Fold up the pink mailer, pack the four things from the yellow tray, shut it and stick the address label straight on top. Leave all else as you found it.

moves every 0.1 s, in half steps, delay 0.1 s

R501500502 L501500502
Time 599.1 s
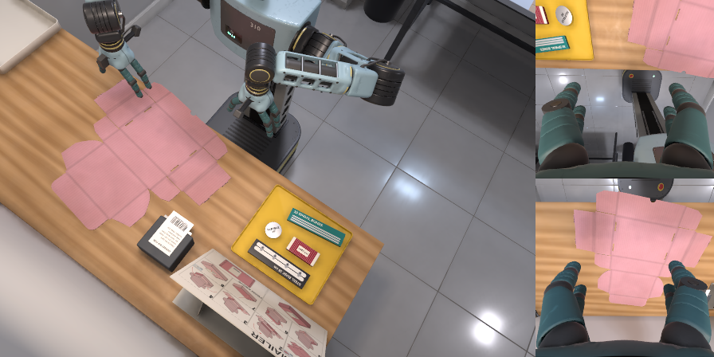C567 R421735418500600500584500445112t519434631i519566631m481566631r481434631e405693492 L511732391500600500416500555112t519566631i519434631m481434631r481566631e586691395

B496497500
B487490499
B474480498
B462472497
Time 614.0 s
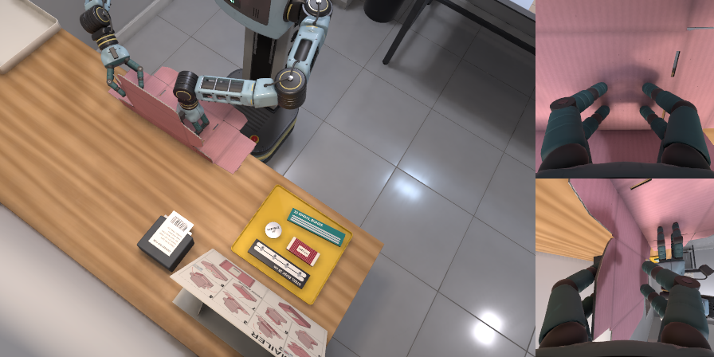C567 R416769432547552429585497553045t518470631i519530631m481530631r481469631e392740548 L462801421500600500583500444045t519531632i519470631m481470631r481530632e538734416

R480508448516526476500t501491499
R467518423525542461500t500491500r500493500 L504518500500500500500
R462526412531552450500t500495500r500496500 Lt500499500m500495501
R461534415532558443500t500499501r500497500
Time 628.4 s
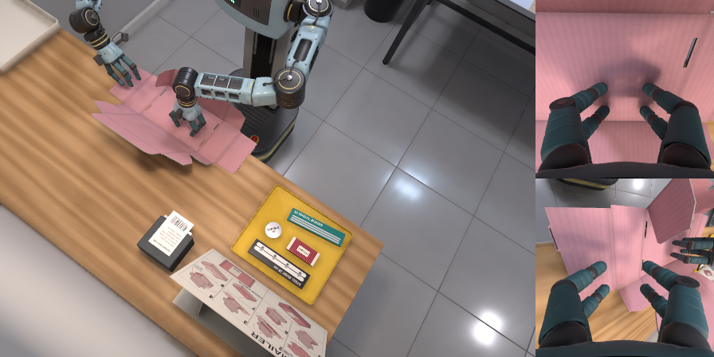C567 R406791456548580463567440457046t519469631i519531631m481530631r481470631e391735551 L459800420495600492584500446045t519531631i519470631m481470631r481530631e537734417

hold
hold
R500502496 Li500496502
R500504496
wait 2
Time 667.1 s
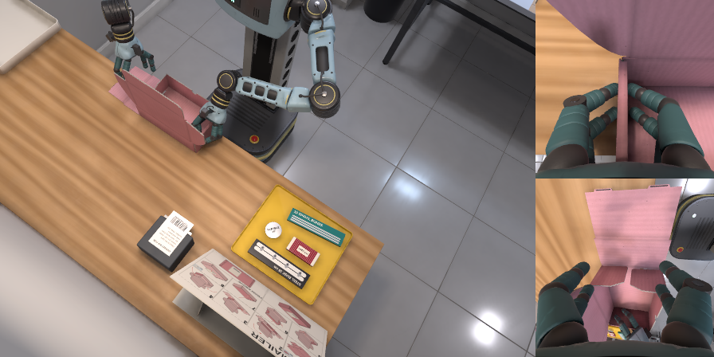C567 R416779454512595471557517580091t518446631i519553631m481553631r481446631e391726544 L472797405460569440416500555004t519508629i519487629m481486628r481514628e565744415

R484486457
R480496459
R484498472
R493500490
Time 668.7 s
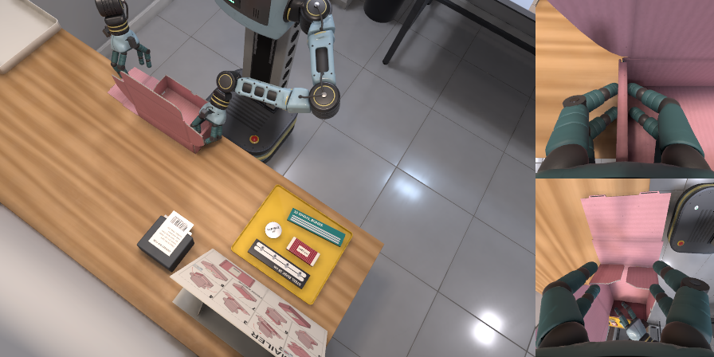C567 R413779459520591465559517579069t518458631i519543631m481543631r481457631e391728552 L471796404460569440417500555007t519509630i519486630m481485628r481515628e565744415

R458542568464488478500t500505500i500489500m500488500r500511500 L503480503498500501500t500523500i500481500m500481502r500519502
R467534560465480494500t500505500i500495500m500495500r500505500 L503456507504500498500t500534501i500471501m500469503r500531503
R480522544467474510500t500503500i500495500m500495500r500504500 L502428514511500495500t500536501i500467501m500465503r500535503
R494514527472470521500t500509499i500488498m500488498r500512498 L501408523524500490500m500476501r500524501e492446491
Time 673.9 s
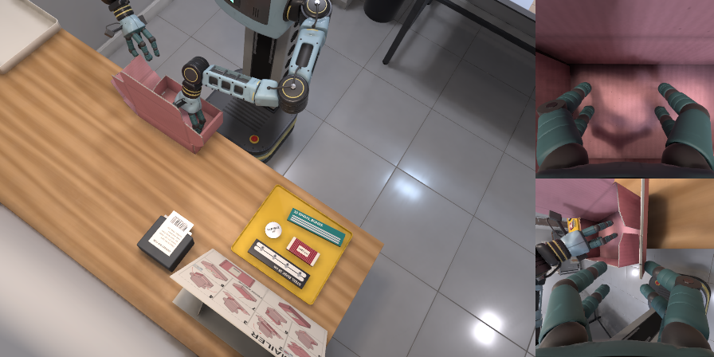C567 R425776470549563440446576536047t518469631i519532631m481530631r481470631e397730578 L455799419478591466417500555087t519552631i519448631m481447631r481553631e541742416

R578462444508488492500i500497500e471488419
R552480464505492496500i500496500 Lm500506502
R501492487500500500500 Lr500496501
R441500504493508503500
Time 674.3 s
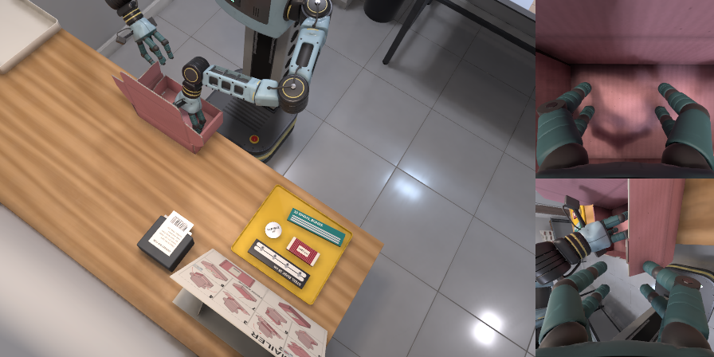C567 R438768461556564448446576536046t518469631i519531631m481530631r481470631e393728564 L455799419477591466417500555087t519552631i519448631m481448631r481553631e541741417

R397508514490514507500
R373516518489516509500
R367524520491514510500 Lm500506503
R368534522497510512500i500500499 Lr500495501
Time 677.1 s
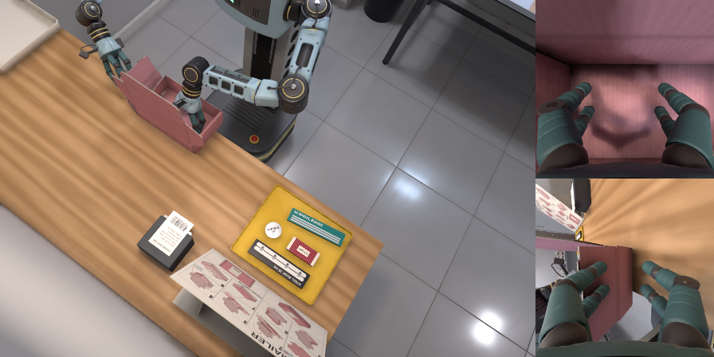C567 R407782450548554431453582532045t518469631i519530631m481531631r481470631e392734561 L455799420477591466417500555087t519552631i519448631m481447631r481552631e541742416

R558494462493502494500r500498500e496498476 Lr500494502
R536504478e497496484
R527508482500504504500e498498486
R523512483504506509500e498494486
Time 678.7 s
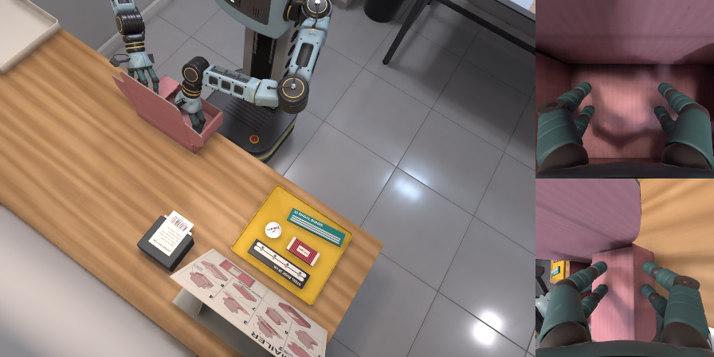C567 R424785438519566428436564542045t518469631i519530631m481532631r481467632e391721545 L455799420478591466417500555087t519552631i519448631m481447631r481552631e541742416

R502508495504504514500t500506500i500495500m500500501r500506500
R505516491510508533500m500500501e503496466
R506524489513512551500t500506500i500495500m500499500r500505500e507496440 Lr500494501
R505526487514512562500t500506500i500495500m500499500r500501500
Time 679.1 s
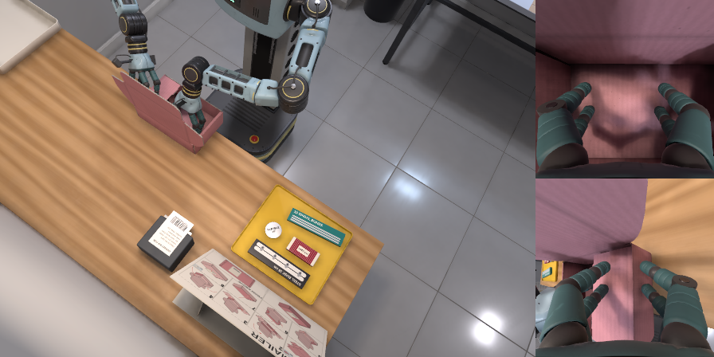C567 R424786438512570430431557545036t518474631i519527631m481532632r481469632e391721544 L455799420478591466417500555087t519552631i519448631m481448631r481552631e541742416

R503526488513512564500t500506500i500494500 L504522498502500504500
R502526488513510566500t500506500r500499500
R500528489513508566500t500506500i500495500 Lm500510501
R495528489512508567500t500506500i500495500
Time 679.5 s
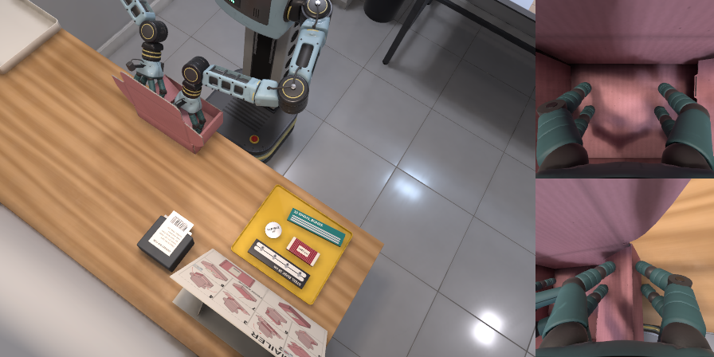C567 R424790436482574435419527553024t518481631i519521631m481531631r481467631e393720531 L455799420478591466417500555087t519552631i519448631m481448631r481552631e540742417

R492524492509506555500t500506500i500495500r500501500e532498418
R492516497506504534500i500500499r500501500 Lr500494502
R492508501t500513494i500480491m500478494r500522494 L504522498501500502500m500510502
R488506503t500523487i500463479m500461484r500540485
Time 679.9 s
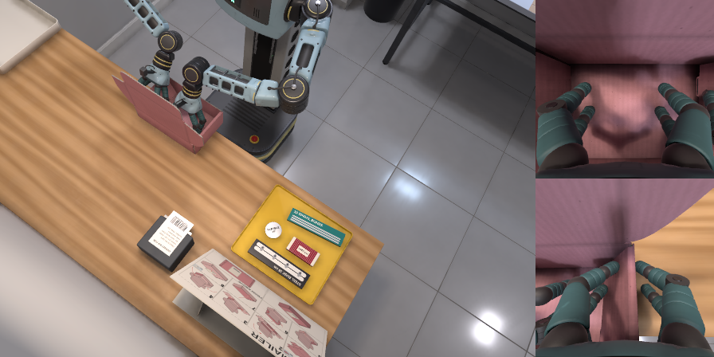C567 R423793435461568439417502555017t518486632i519520631m481531631r481467631e398720518 L456799419477591466417500555087t519552631i519448631m481448631r481553631e541742417

R488506503t500530480i500455467m500453473r500548474
R491502504501500502500t500524484i500461473m500471483r500528486
Rt500525484i500460472m500471483r500528485 Lr500493501
R495502504t500525484i500460470m500471482r500526486 L502522499
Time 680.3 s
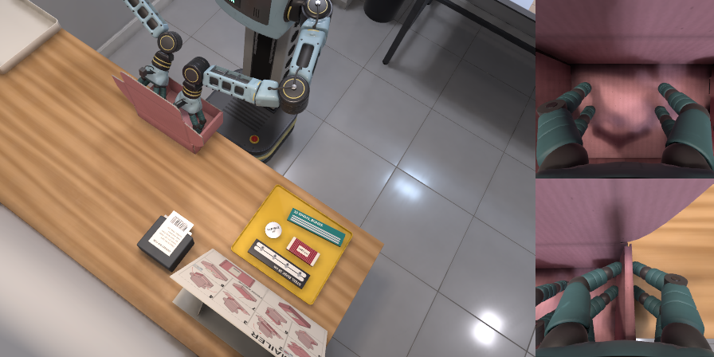C567 R422794436460568439417500555005t519492628i519512629m481513627r481488627e398720518 L456799419477592467417500555087t519552631i519448631m481449631r481553631e541742416

Ri500464473m500474484r500515493 Lr500492501
hold
L502522499498500501500m500509503
hold
hold
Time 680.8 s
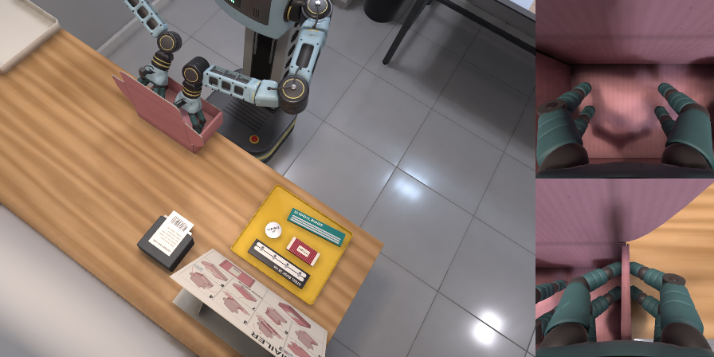C567 R421794436459568439417499555002t519492628i519511628m481511627r481491626e398720518 L456799420478592466417500555087t519552631i519448631m481448631r481552631e541742416

hold
R498506501t500519490i500470480m500481489r500508497 Lr500493502
R498510501t500514493i500477487m500489494r500499501
R498514501t500510496i500482491m500494497r500493503 L504522498501500502500m500509501
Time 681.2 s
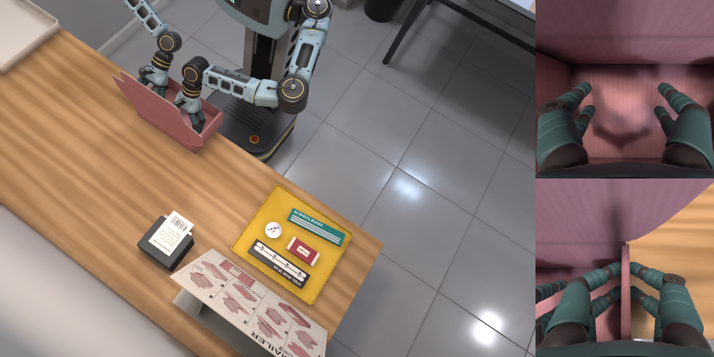C567 R421794436459568439417499555003t519492628i519511628m481511627r481491626e398720518 L456799420478591466417500555087t519552631i519448631m481448632r481552631e540741417

R498518501t499508497i500485493m500497499r500490504
R500520500t499507498i500488495m500501500r500489503
R500524500t499506498i500490496m500503501r500501499
R500526500t500506498i500491497m500504501r500503498
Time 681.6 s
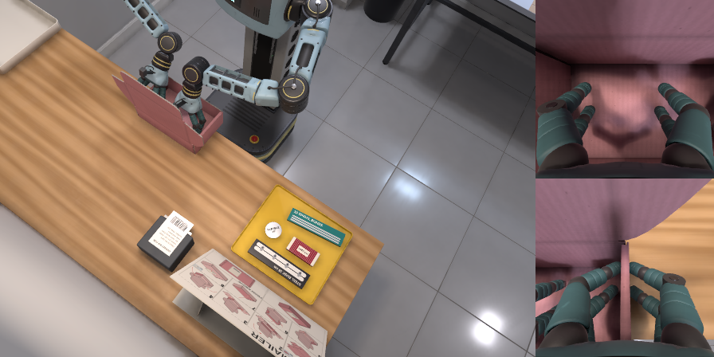C567 R421795436459568439417500555004t519490629i519511628m481512627r481481630e398721518 L456799420478591466417500555087t519552631i519448631m481448631r481552631e540742417

R500524500t500505498i500493497m500504501r500503498
Ri501494498m500501501
Rm500501500r500498500 Lr500492501
Rt500508498i500490497m500497500r500501500
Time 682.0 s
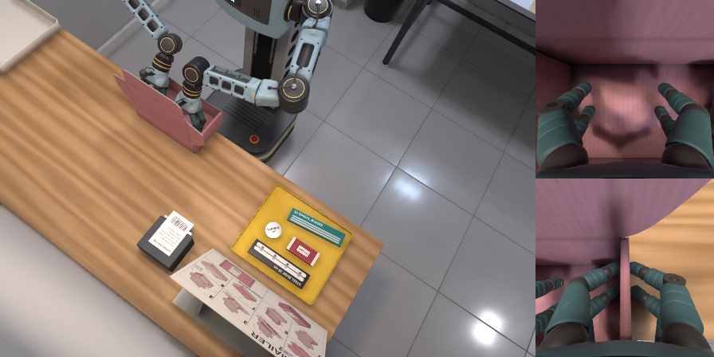C567 R422797436460569440417500555005t519490629i519511629m481515628r481484628e398722518 L456799419477591466417500555087t519552631i519448631m481448631r481553631e541742417

hold
hold
Rm500499500
R496510500t500504499i500495498 Lm500508501
R496502500t500500499i500500499m500501500r500499500
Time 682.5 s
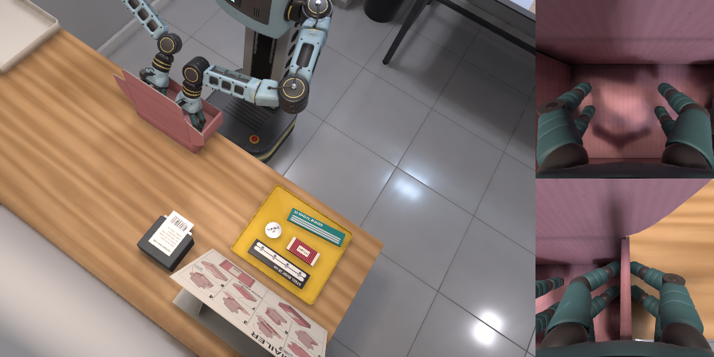C567 R422797436460569440417500555005t519491630i519512629m481513628r481485628e398721518 L456799420478591466417500555087t519552631i519448631m481448631r481552631e540742417

R497496499t500498500i500502500m500503500r500497500
R497490499t500496500i500504500m500505500r500495500
R497486499t500485501i500512501m500512502r500488502
R499484498t499470500i500523501m500523502r500476503
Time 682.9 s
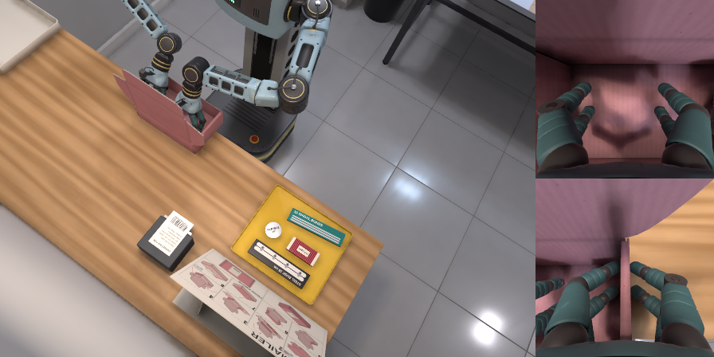C567 R421796436460569440417500555011t519487630i519514629m481516628r481482628e398721518 L456799419477592467417500556087t519552631i519448631m481448631r481552631e541742416

R499468503498500496500t499475501i500521502m500519503r500480503
R500440509501500487500t500486500i500516501r500488502
R500414520505498472500m500506501 Lr500492502
R499402533509498455500r500499500e476452602 Lm500508502
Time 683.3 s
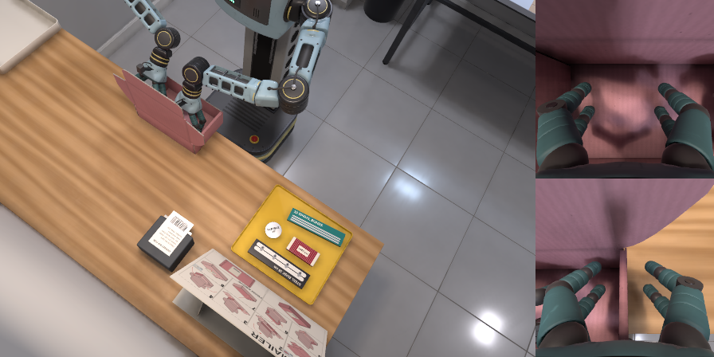C567 R421789437462570440417503555058t519462631i519535631m481536631r481463631e397719521 L456799419477592467417500556087t519552631i519448631m481448631r481552631e541742416

R494412535508508438500m500502500e482462604
R483440531509530426500
R474466525513550418500
R466484521515564415500 Lm500509502
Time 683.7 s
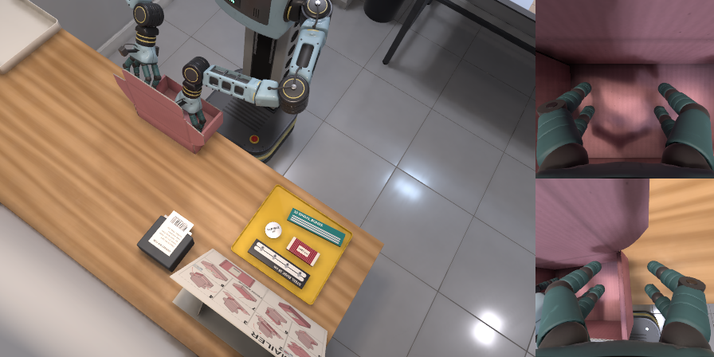C567 R420777443484582445427527562059t519462631i519538631m481538631r481462631e394712536 L455799420477591467417500556087t519552631i519448631m481448631r481552631e541742416

R464490522517568414500
R462492523518570416500 Lr500492501
R460492524518568416500
R460492524519568418500
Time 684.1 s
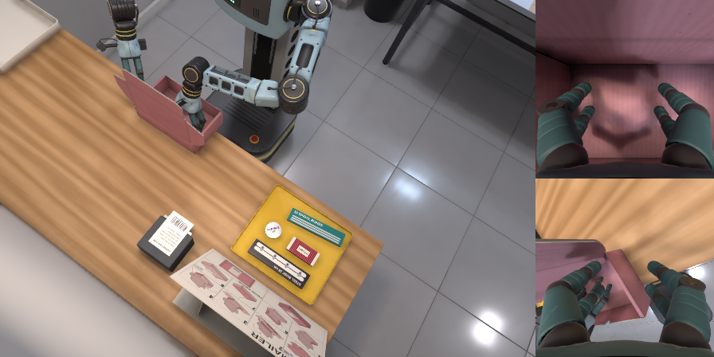C567 R414775447507590456474544586060t519462631i519538631m481538631r481462631e392716544 L455799420477592467417500556087t519552631i519448631m481448631r481552631e541742416

R462494523516568417500
R463494525517568419500
R463496525518568416500
R461496526519568418500 Lr500493501
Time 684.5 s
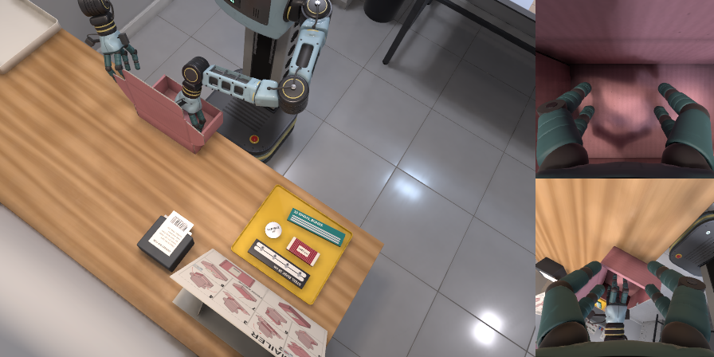C567 R408774451532585457528535589060t519462631i519538631m481538631r481462631e391720550 L455799420477592467417500556087t519552631i519448631m481447631r481552631e541742416

R461500506514556431500
R463508475510536457500e498510481 Lm500510502
R465516445e498502444
R465520428e499502422
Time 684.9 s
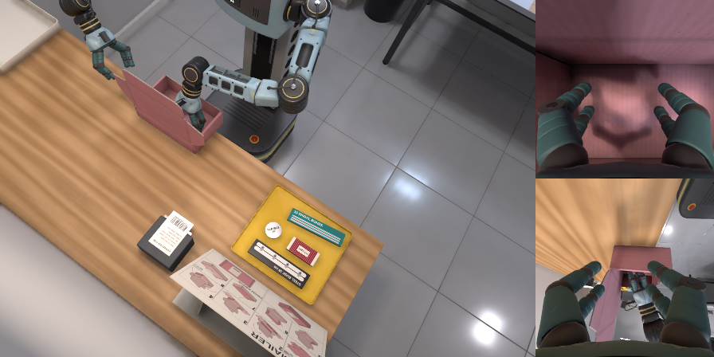C567 R402774452548574452562511578060t519462631i519538631m481538631r481462631e391724553 L455799420477591466417500555087t519552631i519448631m481447631r481551631e541742416

R488518427e502500425
R528512433 Lr500493502
R565506468
R581498517
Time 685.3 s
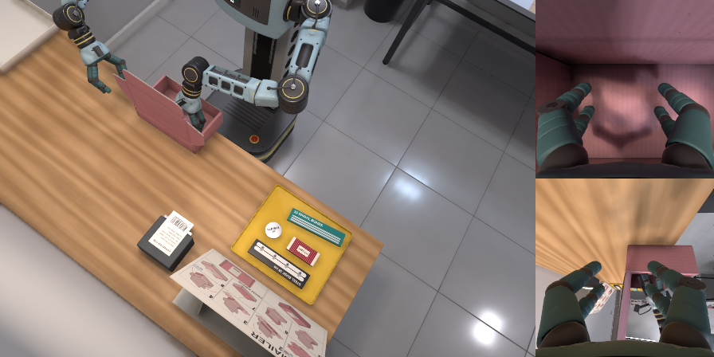C567 R401777440548573452563509577060t519462631i519538631m481538631r481462631e391724541 L455799420478592467417500555087t519552631i519448631m481448631r481552631e541741416

R587494556 Lm500510502r500493502
R595490568 Lm500510502r500493502
R602486545500504500500
R608484503500514500500
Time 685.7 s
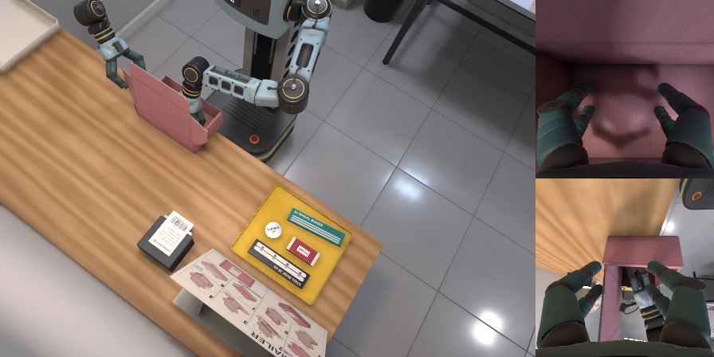C567 R415776448547574451563511577060t519462631i519538631m481538631r481459631e391723548 L455799420477592467417500556087t519552631i519448631m481448631r481552631e541742416

R602486458500526500500e504464463
R586490421500538500500r500506500
R556496397500542500500r500507500 Lm500511502r500494501
R522504384500542500500r500506501
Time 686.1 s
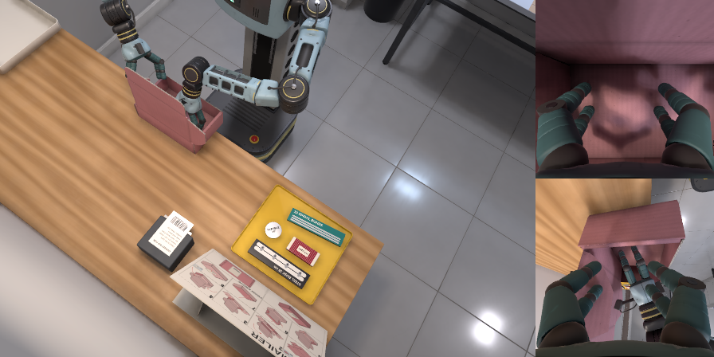C567 R430774442538574445575510565060t519462631i519538631m481538631r481461631e391718546 L455799420477592467417500556087t519552631i519448631m481447631r481552632e541742416

R498506399497532499500 Lr500494501
R491506434498520501500 Lr500494501
R493502468r500498500
Rr500495500
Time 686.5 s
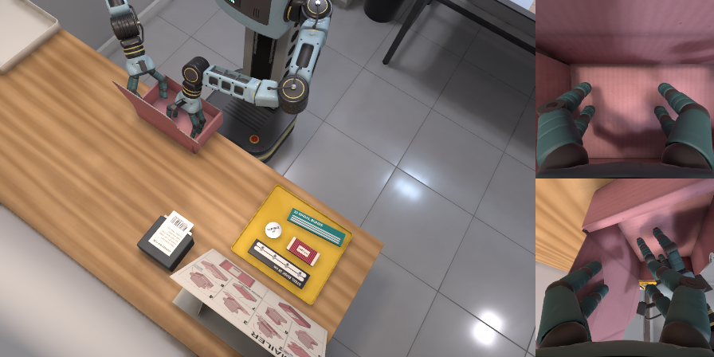C567 R431774427529574439585510552060t519462631i519538631m481538631r481469631e394713532 L456799420478592467417500555087t519552631i519448631m481448631r481552631e541742417

Rr500493500
Rr500491501
Rr500490501
Rr500489501
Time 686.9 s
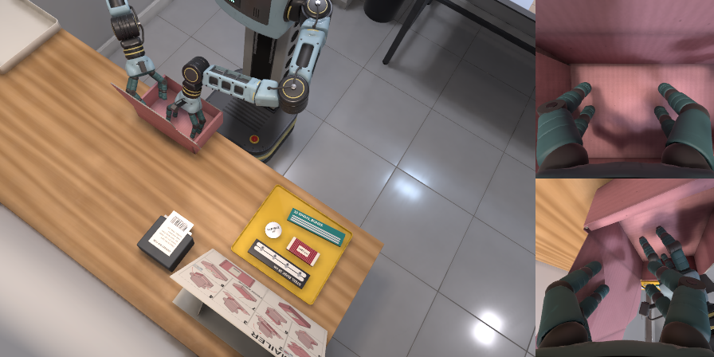C567 R431774427528574438585510551060t519462631i519538631m481538631r481469631e395713531 L456799420478592466417500555087t519552631i519448631m481448631r481552631e541742417

R506500515500494500500r500488500
R517500545500484500500r500487500 Lm500510501r500494501
R524498577500474500500r500488500
R529498597500466500500r500490500 Lm500510501
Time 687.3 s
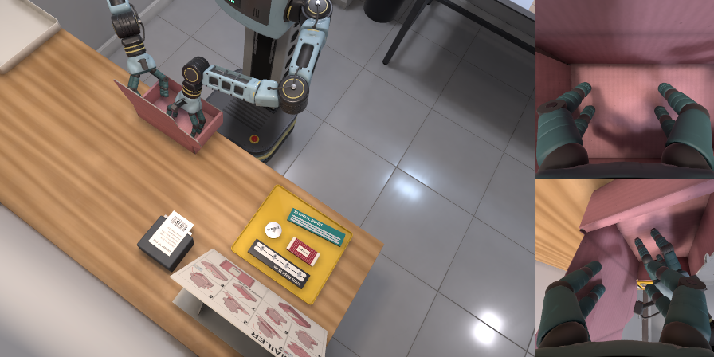C567 R433774431531573440583510555060t519462631i519538631m481538631r481461631e394713533 L456799419478592467417500555087t519552631i519448631m481448631r481553631e541742417

R526496604500460500500
R523496608502454499500r500497499
R515496590502460499500r500501499
R509498557502472499500r500504500
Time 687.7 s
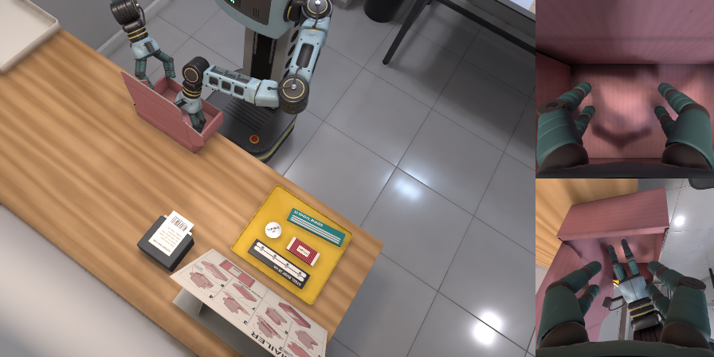C567 R437773448543573447569511571060t519462631i519538631m481538631r481454631e391718547 L456799419478592467417500555087t519552631i519448631m481448631r481552631e541742416

Rr500507500 Lm500510502r500493501
hold
Rr500505500
hold
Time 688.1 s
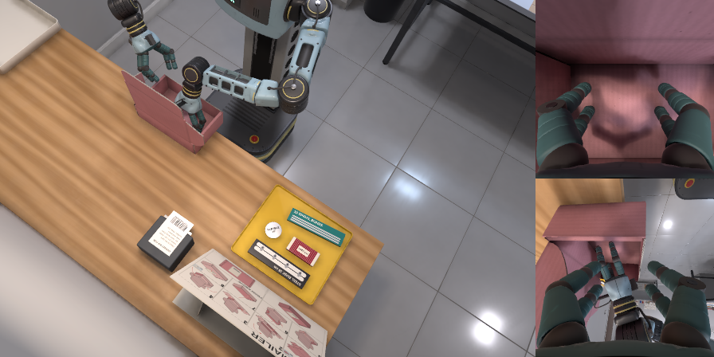C567 R437773453547573451563511577060t519462631i519538631m481538631r481460631e391720552 L456799420478592467417500555087t519552631i519448631m481448631r481552631e541742416

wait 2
R502502499
Lr500494502
R500502500
hold
R499502498
Lr500493502
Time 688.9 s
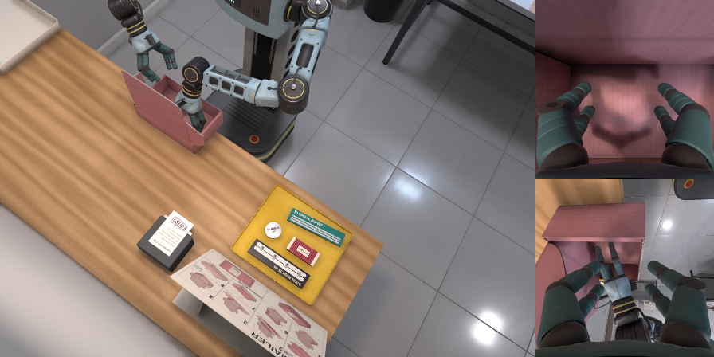C567 R437773453548573452563510577060t519462631i519538631m481538631r481462631e391720552 L456799420478592467417500555087t519552631i519448631m481448631r481552631e541742416

hold
R501500497500496504500t499494500i500506500m500506500r500494500 L504520498
R502500495499476522500t499486500i500514500m500514500r500486500e501482473 L504514498
R503498492497454543500 L504506498
R504498489497436558500t500491500i500510500 L502498499m500510502r500493501
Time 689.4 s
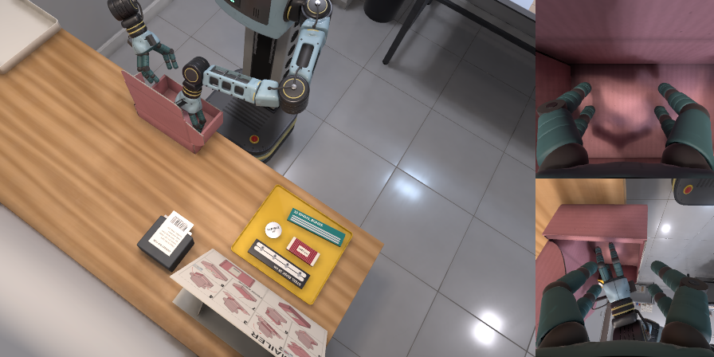C567 R437774453546576454557514581075t518454631i519545631m481545631r481455631e391720551 L456799420477592467417500556087t519552631i519448631m481448631r481552631e541742416

R504498489495432563500 L504484498m500510502
R505498491496438556500 L510448498499500503500m500509502
R506496493496450547500 L520408500501500506500m500502501r500499500
R506496498497458538500e512470462 L532380499m500494499r500504499
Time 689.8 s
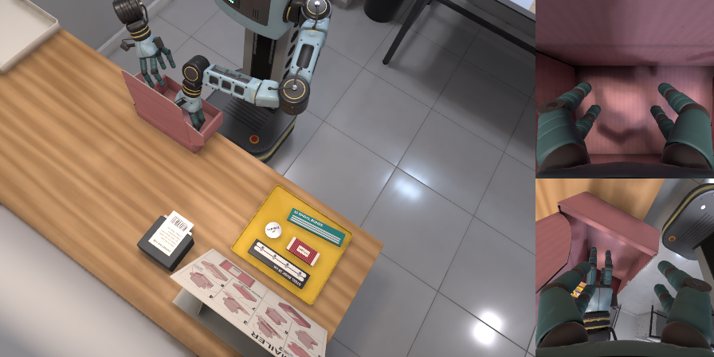C567 R437774451533588467517529594088t518448631i519552631m481551631r481448631e392714542 L456795419477591467417499555087t519552631i519448631m481457633r481546632e541740416

R506498498496462537500 L544376496506496504500m500492498r500505499
R505500496496452545500 L555408481523476508500m500493498r500505499
R506500493495440554500 L565448468545450513500
R508500492495432563500 L570478455562430517500
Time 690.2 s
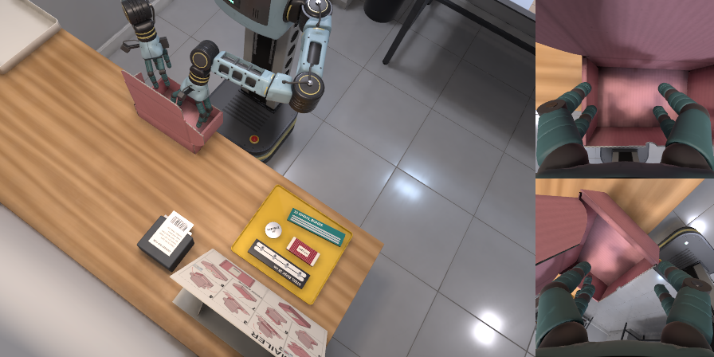C567 R437774451520594471486532594088t518448631i519552631m481552631r481448631e394710536 L463777418475592471414492550087t519552631i519448631m481450632r481551631e549733414

R509500492495430565500 L573492451570422520500m500499500
R508500492494440557500 L572494449572420521500m500499500
R505500496496450547500 L573494451572418521500
R504500498497460538500e519476474 L571494452572418521500
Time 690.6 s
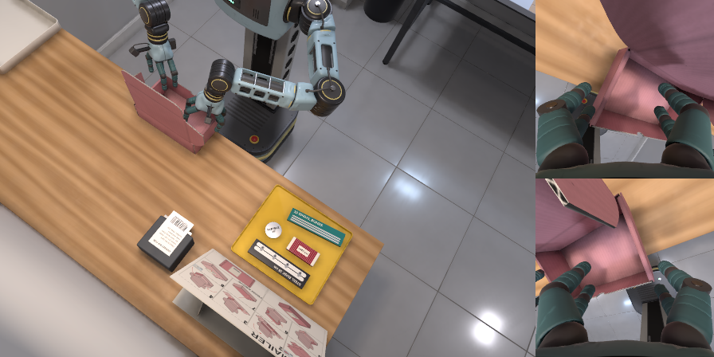C567 R438774449497596472443522579088t518448631i519552631m481552631r481448631e398704528 L474776411471596497404471502087t519552631i519448631m481448631r481552631e564736414

R503500497498462536500 L571494452571420519500
R510502483496462537500 L571496452571420519500
R520508465495462535500 L572496454572420521500
R533514436498472525500 L572498454572420521500
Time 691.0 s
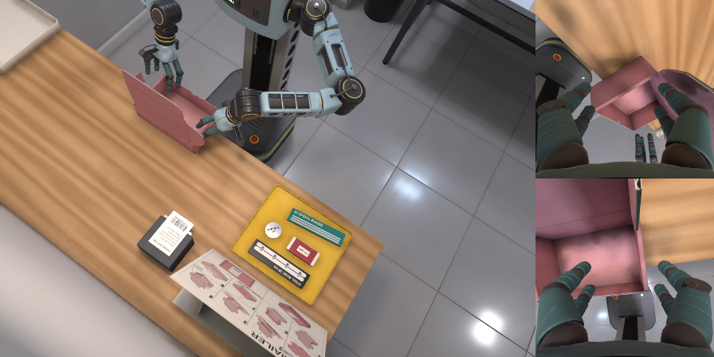C567 R439774447484593468423509564088t518448631i519552631m481552631r481448631e402700524 L486775403456588518420471447087t519552631i519448631m481448631r481552631e579738418

R541524415499484513500 L568498455568424521500
R530548419 L541502458548446514500
R512572436e530538433 L508504464
R492590456e518546451 L482508469510490502500
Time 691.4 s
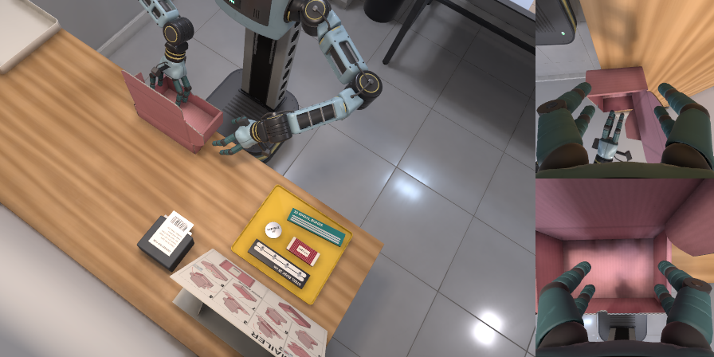C567 R444779435479592466417502556088t518448631i519552631m481552631r481448631e409701510 L495774396438574525450488414087t519552631i519448631m481448631r481552631e592739424

R483594466 L468510472
R486580478 L460512463
R493560488 L454514459
R496544495 L452510475
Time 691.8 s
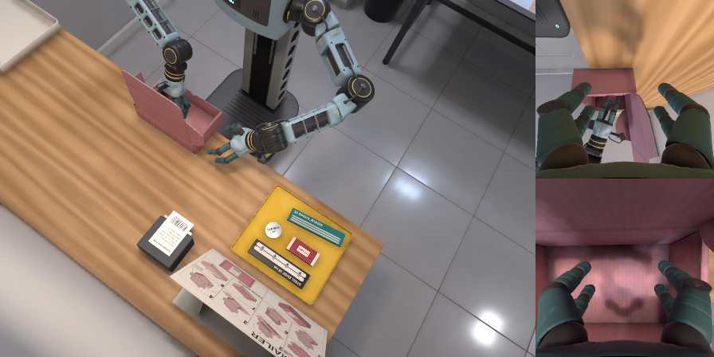C567 R442793429479592466417502556088t518448631i519552631m481552631r481448631e412709503 L490776390437573526452491413087t519552631i519448631m481448631r481552631e587741421

R495536498 L451506504e461504486
R495534498 L455500526e476496491
R497532499 L459498535e485500496
R498524501498500501500 L473498527e487498495
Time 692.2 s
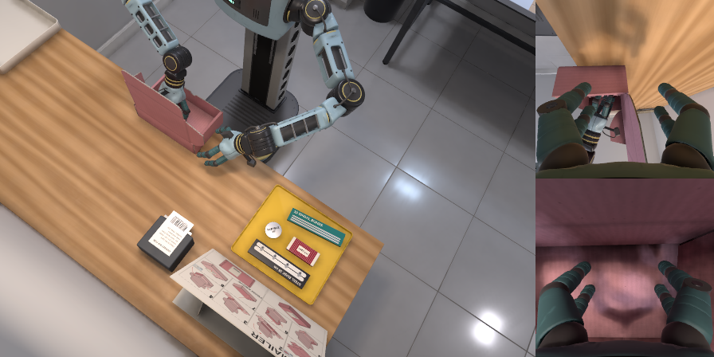C567 R442799427479592466417502556088t518448631i519552631m481552631r481448631e412712501 L482777389437573526452490413087t519552631i519448631m481448631r481552631e580742419

L483500516e493504499
hold
hold
Rm500498502
